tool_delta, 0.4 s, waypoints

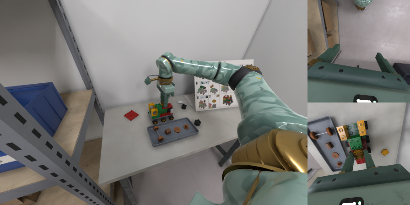R 56 331 452, 1 100 0, -32 0 95, 30. L -402 278 -334, 1 100 0, 20 0 -98, 110. Base. Head -42 36. Camera 430, 0 59 81, 100 0 0

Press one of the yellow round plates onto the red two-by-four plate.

R502498507500500500470 L500500500 B500500500 E500500
